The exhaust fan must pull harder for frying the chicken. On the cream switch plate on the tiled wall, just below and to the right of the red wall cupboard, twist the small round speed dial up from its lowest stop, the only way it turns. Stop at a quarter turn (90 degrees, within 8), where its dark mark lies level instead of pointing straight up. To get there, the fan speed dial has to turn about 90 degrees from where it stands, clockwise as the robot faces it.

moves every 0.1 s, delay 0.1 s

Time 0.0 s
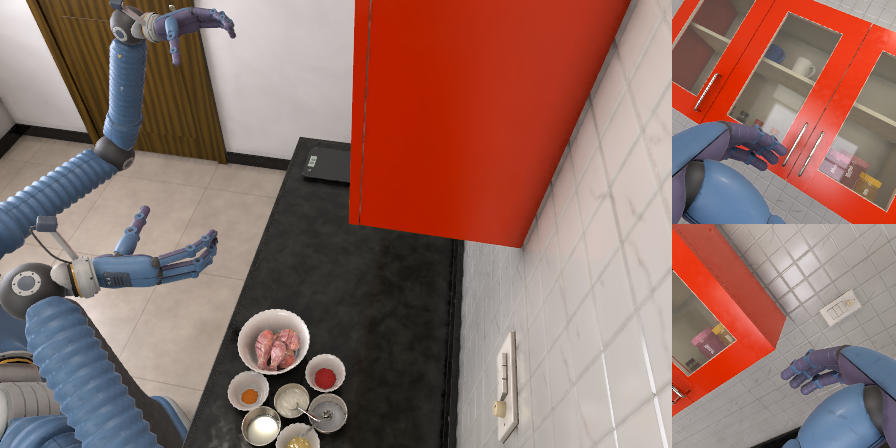C550 R428662388542515590590504457116t515473639i523611642m506611642r489611637e446710264 L423644503558510419420530447116t515527639i523389642m506389642r489389637e324758544

R498498500 L498498500
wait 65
Rm500499500
Ri497500500m499482499r500490501
Ri495500500m498446483r499454493
Ri493500500m500433457r500430467
Rm502450444r502438441
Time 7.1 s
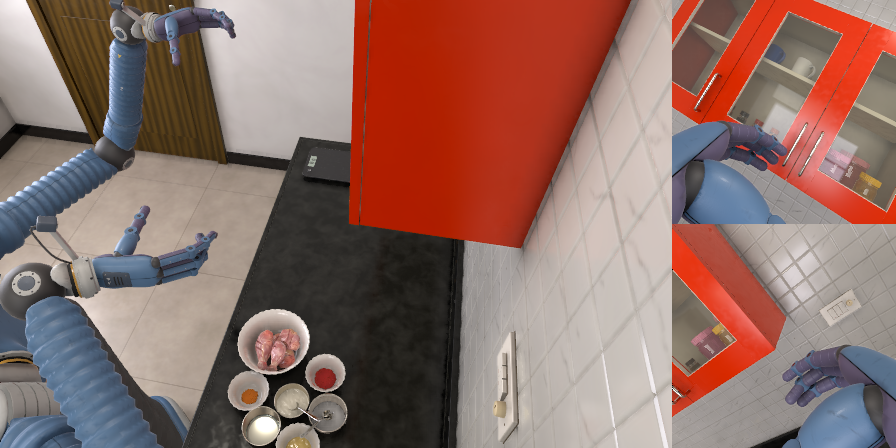C550 R428662388542515590590504457102t515473639i519611642m504569632r489578635e446710264 L423644503558510419420530447116t515527639i523389642m506389642r489389637e324758544

Rm502479464r502469448
Rm501495487r501492474
Rm500499493r501499492
Rr500500494
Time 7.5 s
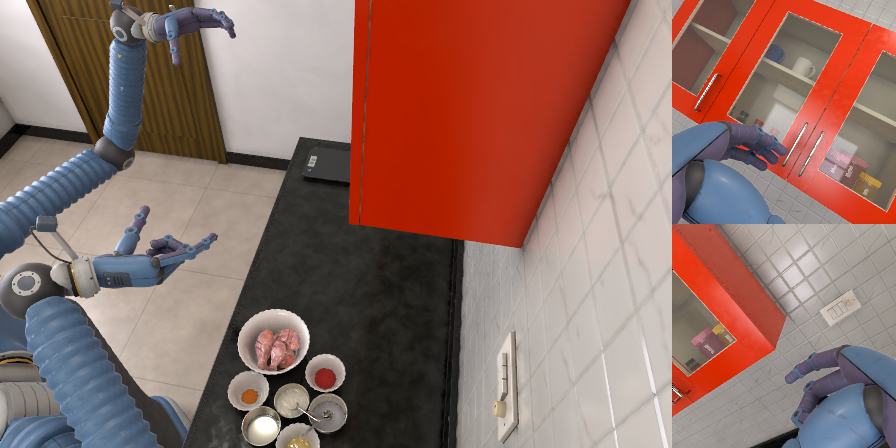C550 R428662388542515590590504457085t515473639i515611642m506535586r491531577e446710264 L423644503558510419420530447116t515527639i523389642m506389642r489389637e324758544

hold
R499499500t500502501i500498500
R504500497500501501500t500505502i500494500
R511501492501502503500t500508502i500491500
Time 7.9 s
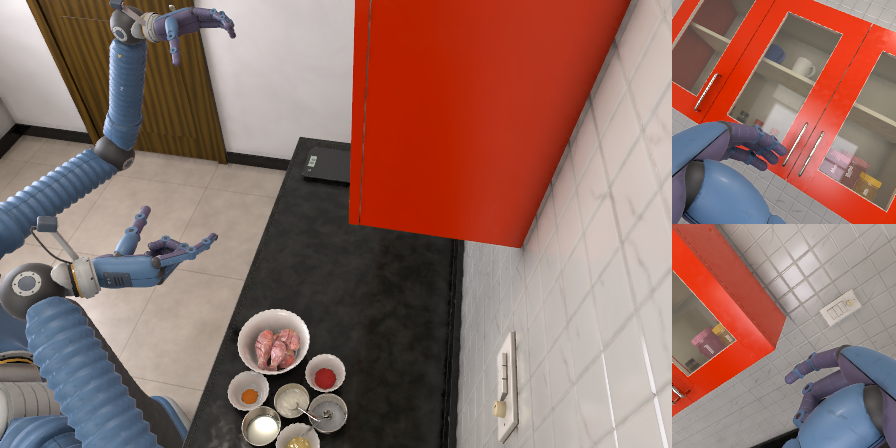C550 R428663388542515590590504457083t515474639i515609642m506535580r491531571e446711264 L423644503558510419420530447116t515527639i523389642m506389642r489389637e324758544

R521502486502503506500t500510502i500490500
R530504481502504508500t500510502i500490500
R539506476503506509500t500508502i500490500
R544507473504507509500t500510500i500490500
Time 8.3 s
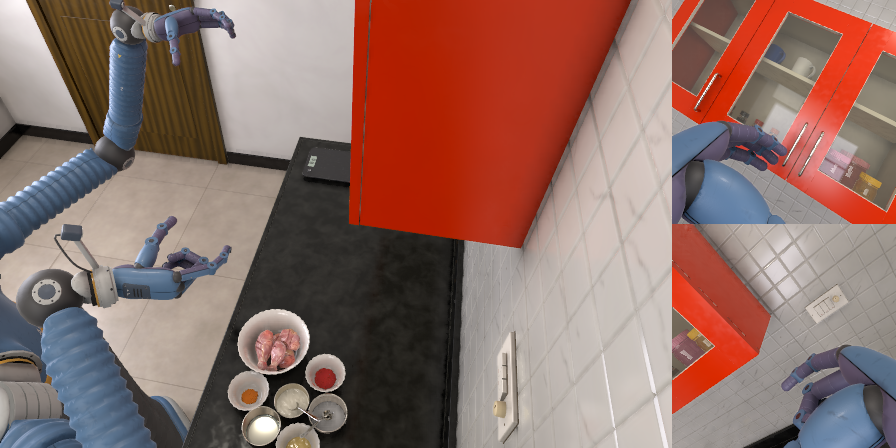C550 R439665381545517588587514453064t515486642i515596642m506535580r491531571e443717258 L423644503558510419420530447116t515527639i523389642m506389642r489389637e324758544

R546508472505509509500t500507499i500490500
R546508472506510508500t500505499i500489500 L497499501
R545509473507511507500t500505500i500489500
R544509474508512506500t500508499i500489500
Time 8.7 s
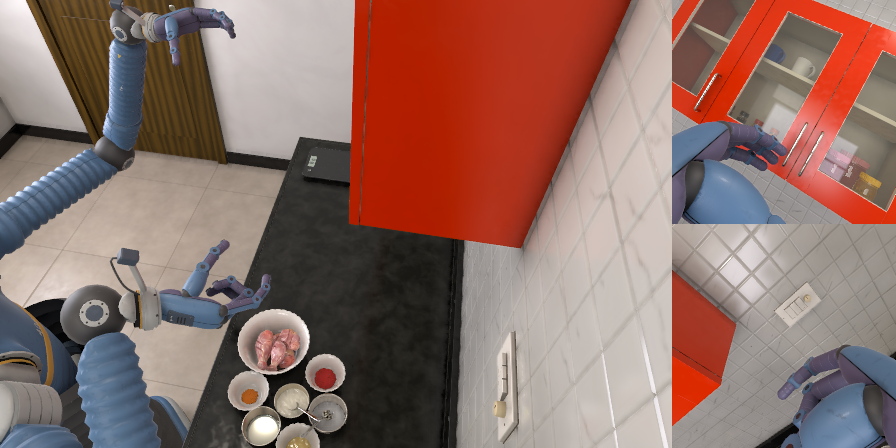C550 R461669369554516583578529444052t515492645i515582642m506535580r491531571e436727247 L423644503558510419421530447116t515527639i523389642m506389642r489389637e324758544

R544509474509513505500t500509499i500490500
R544510474509513504500t500506501i500490500
R543511474510514504500t500507501i500495500
R543511475511515503500t500509501i500495500
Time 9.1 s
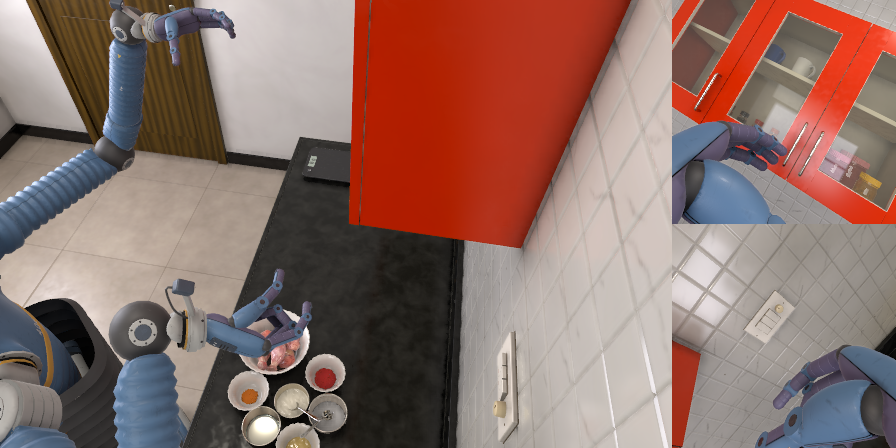C550 R481673358567511574564542436035t515502643i515569642m506535580r491531571e431733241 L423644503558510419420530447116t515527639i523389642m506389642r489389637e324758544

R541511477511515503500t499511501i499496500
R540511477512516502500t499512501
R539511478513517502500t499502500i500497499r500501499
R539511479513517501500t500503501i501495499m500499497r500501497
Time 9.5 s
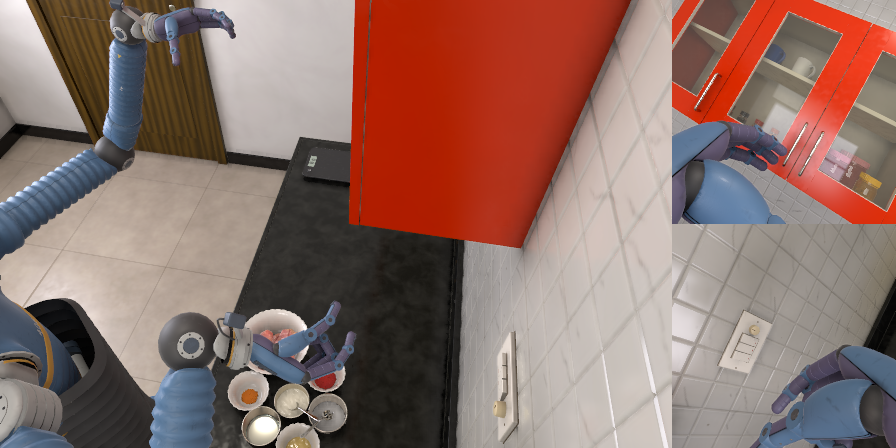C550 R500679347581502558547556432022t516513644i515565642m506536580r491531571e428736238 L423644503558510419420530447116t515527639i523389642m506389642r489389637e323758544

R538511480513518501500t499502500i501500500m500499501r501500500
R536511481514518501500t499504500i500502501
R535511483514518501500r500500501
R535511483514519501500t499504500
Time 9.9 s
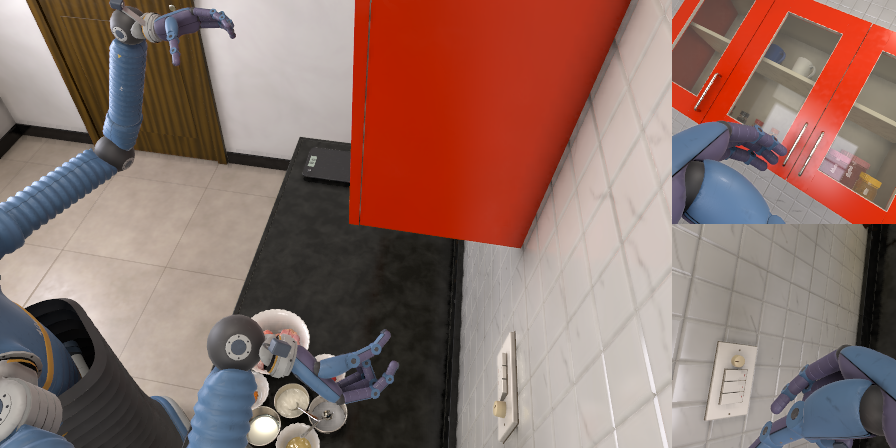C550 R518684337593495536529571435021t516514645i516564642m506536580r492531570e430736240 L423644503558510419420530447116t515527639i523389642m506389642r489389637e323758544

R534511484514520501500t499500500i500499500e514496515
R532511485513520501500t499504500i500495498m501498498r500500498e515494517
R528509487511519501500t499501500i499500500m501498500r500500501
R524509490510517501500t499500500i500501500r500500501
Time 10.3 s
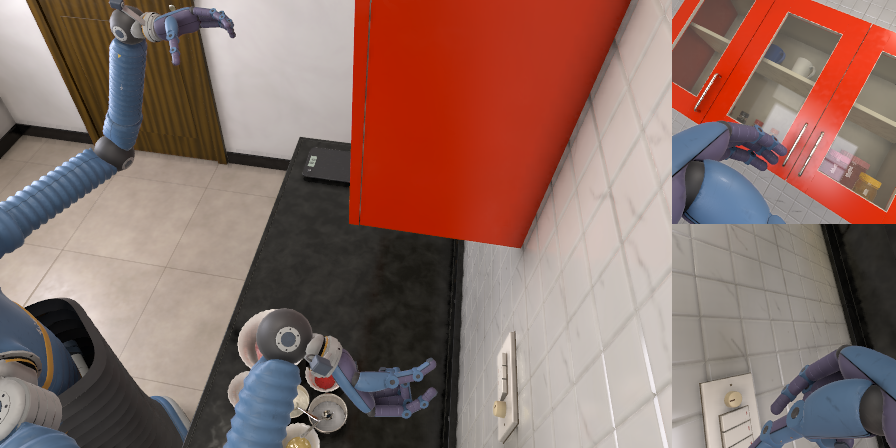C550 R533689329599492507510583445019t516515645i515562641m506536579r491532569e435734245 L423643503558510419421530447116t515527639i523389642m506389642r489389637e323758544

R519506492508514502500t499503500i500498499m500499499r500500499
R514504493506511502500m500499496r500500496
R509502496504508501500i500497499m500500496
R505501497502506500500i500499500m500500496r500501497
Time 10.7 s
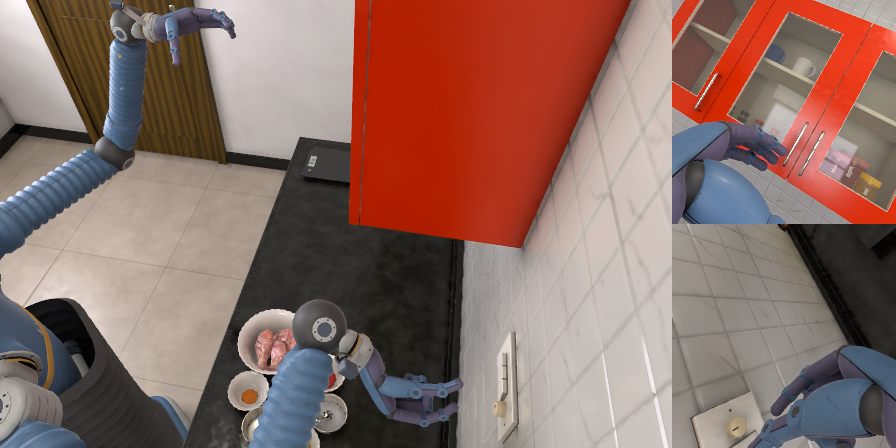C550 R542693324599495487498588453017t516516645i515561641m506536578r491532568e441733252 L423644503558510419420530447116t515527639i523389642m506389642r489389637e323758544

R502500499t499501500i500504502m500498503r500500504
R499498500t499501500m500499501
Ri500503501m500499501
Rm500499501
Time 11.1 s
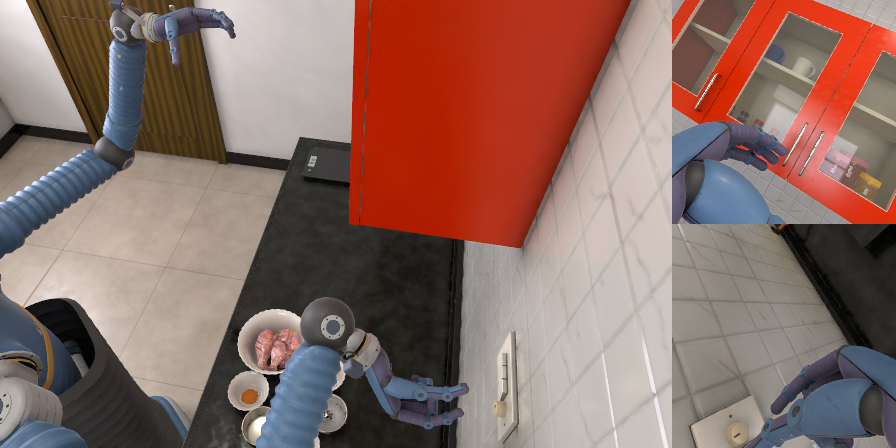C550 R543694324598495483496589454018t516517645i515564643m506536578r491532571e442733254 L423644503558510419421530447116t515527639i523389642m506389642r489389637e323758545

hold
hold
hold
R497496500
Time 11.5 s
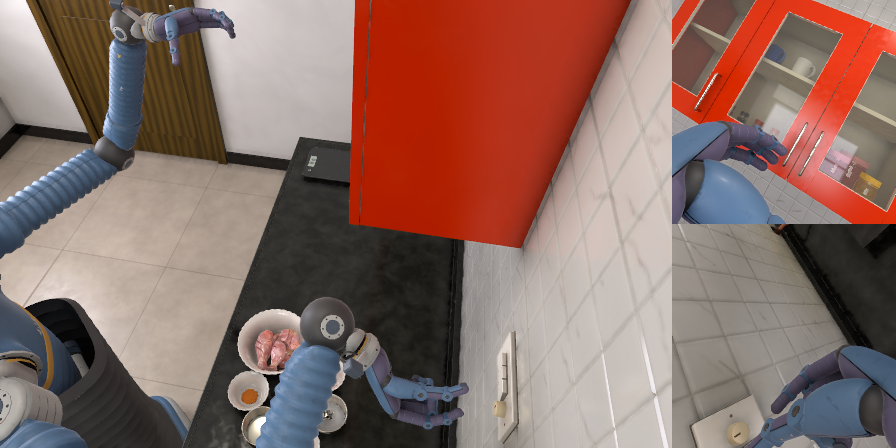C550 R543694324598495483496589454018t516517645i515564642m506536579r491532571e442733254 L423644503558510419421530447116t515527639i523389642m506389642r489389637e323758545

hold
R497496501
hold
hold
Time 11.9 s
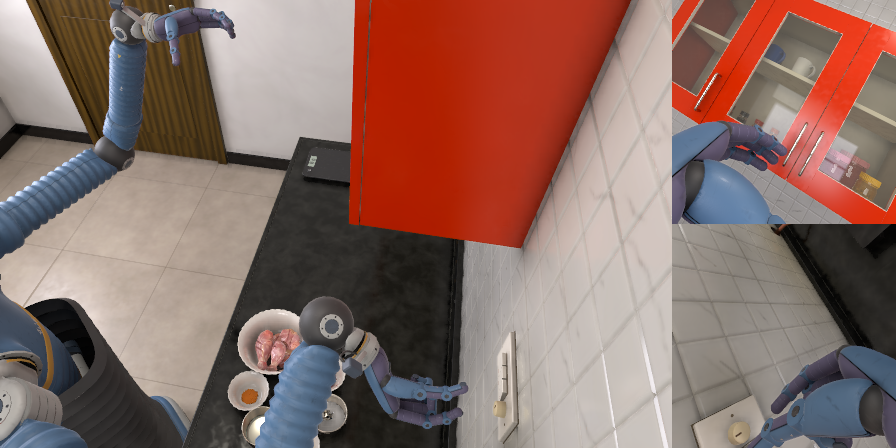C550 R543693324598495483496589454018t516517645i515564642m506536579r491532571e442733254 L423644503558510419420530447116t515527639i523389642m506389642r489389637e323758545

R498498500
hold
hold
hold
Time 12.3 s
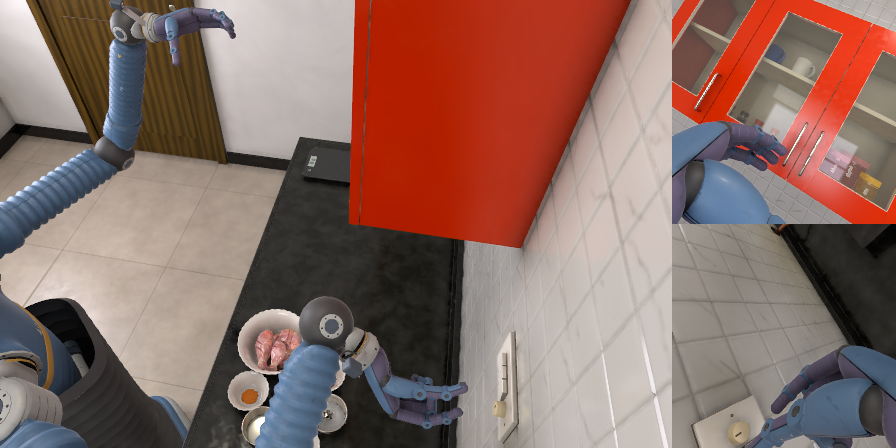C550 R543693324598495483496589454018t516517645i515564642m506536579r491532571e442733254 L423644503558510419420530447116t515527639i523389642m506389642r489389637e323758544

hold
hold
R503497498
R508497497
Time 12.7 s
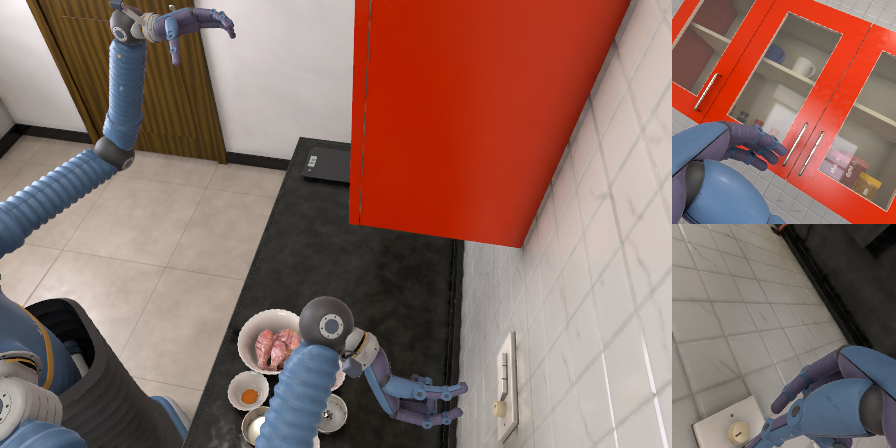C550 R543693324598495483497589454018t516517645i515564642m506536579r491532571e442733254 L423644503558510419420530447116t515527639i523389642m506389642r489389637e323758545

R513498495
R516498495
R516497495
R514497495
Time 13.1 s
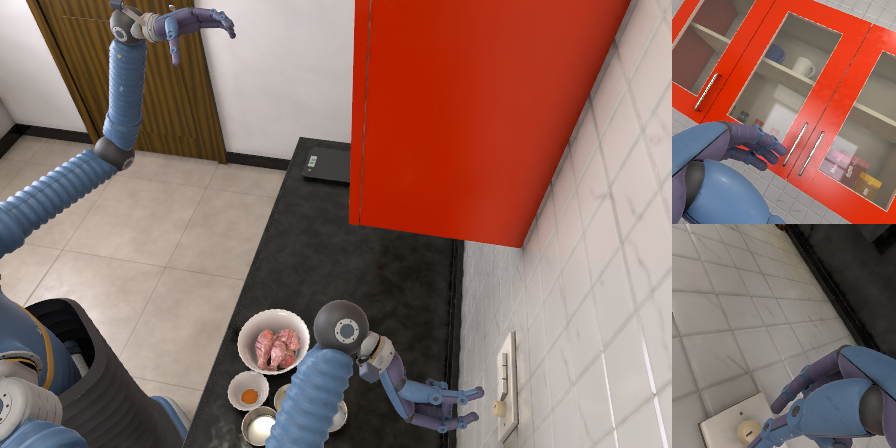C550 R550693322598495483496589454018t516517645i515564642m506536579r491532571e443733255 L423644503558510419421530447116t515527639i523389642m506389642r489389637e323758545

R511497496501500500500
R508498498
R505498499
R503498500
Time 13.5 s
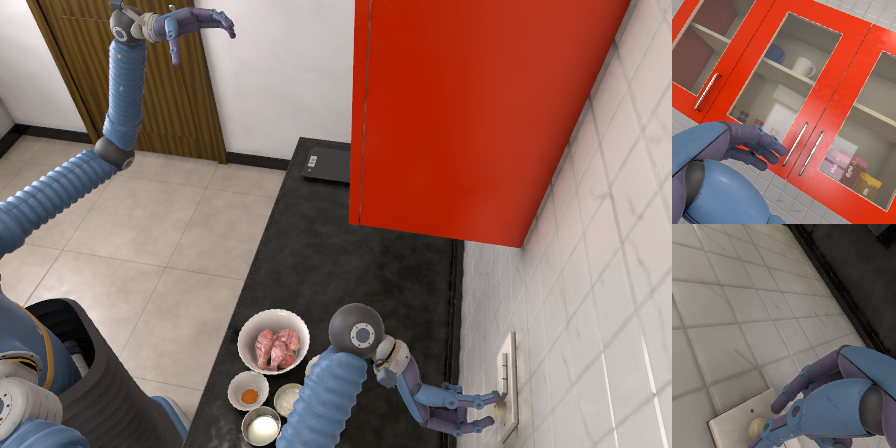C550 R555693320598496483496589455018t516517645i515564642m506536579r491532571e444733256 L423644503558510419420530447116t515527639i523389642m506389642r489389637e323758545

R501497500
hold
hold
hold
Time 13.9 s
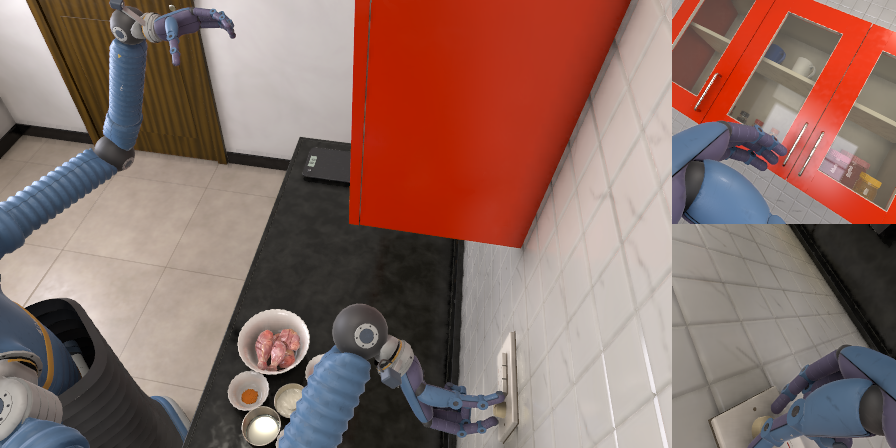C550 R556693320598496483496589455018t516517645i515564642m506536579r491532571e445733257 L423644503558510419420530447116t515527639i523389642m506389642r489389637e323758545

R498498500
Rt499502500i500497500m501498502
Rt499504500i500495500
Ri500495500
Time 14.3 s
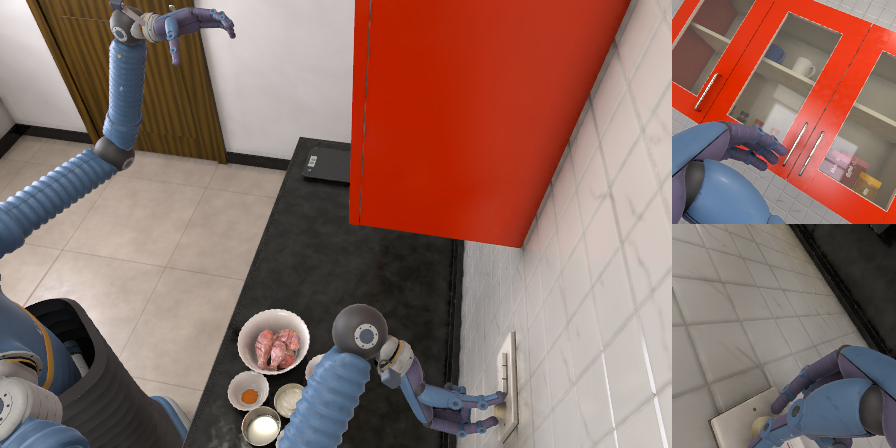C550 R556693320598496483496589455017t517517645i515563642m506535579r491532571e445733257 L423644503558510419420530447116t515527639i523389642m506389642r489389637e323758545

Rt498504500i500494500
Rt498504500i500494500
Rt498504500i500494500m500499501
Ri500499499
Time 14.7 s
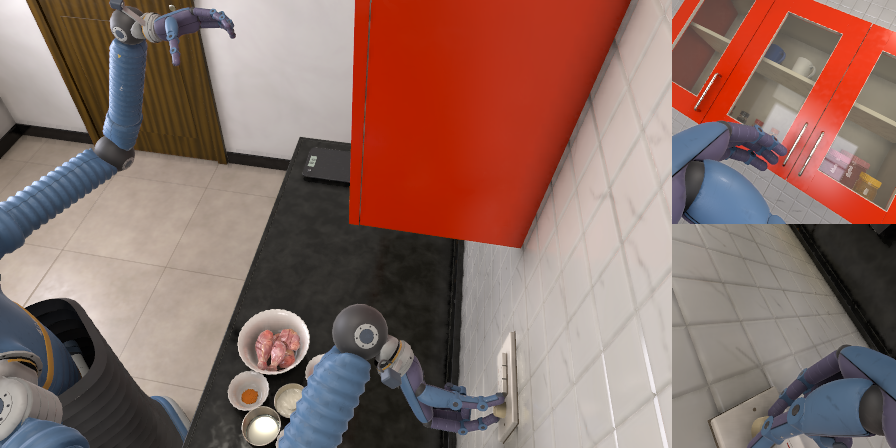C550 R556693320598496483496589455012t517519645i515557643m507535579r491532571e445733257 L423644503558510419420530447116t515527639i523389642m506389642r489389637e323758545

Rt498504500
hold
Rt498504500
hold
